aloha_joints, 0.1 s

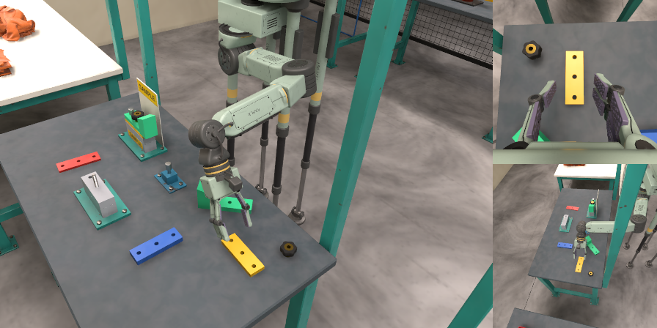R joints -78 103 95 86 107 84 -87, 718 451 882, 10 49 -87, 98 -21 0, 64. Torso joints 618. Base. Camera 1211 902 1632, -59 -50 -63, -67 74 3
[-1.368, 1.791, 1.660, 1.499, 1.868, 1.460, -1.521, 0.53, 0.618, 0.000, 0.000, 0.000]

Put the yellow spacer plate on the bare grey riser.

[-1.360, 1.766, 1.683, 1.474, 1.889, 1.438, -1.521, 0.53, 0.618, 0.000, 0.000, 0.000]
